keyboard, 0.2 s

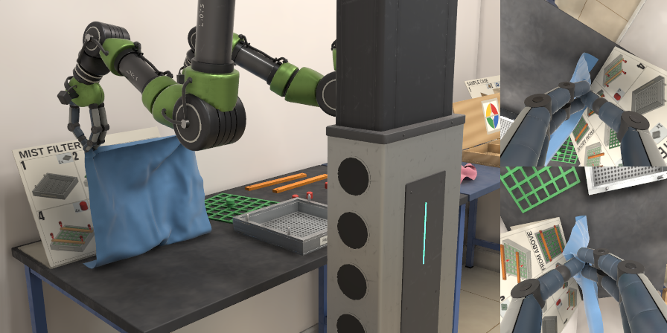R -144 261 1519, 0 100 0, 61 0 -79, 0, tips 0 -9 144, 12 1 145, -12 4 144. L -364 262 1318, 0 100 0, -91 0 41, 0, tips 0 5 145, 12 -1 146, -12 -5 147. Base. Camera 559, -1 24 97, 100 3 0

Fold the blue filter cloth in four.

R> d21 f26 s22 L> d20 f26 s21 e1
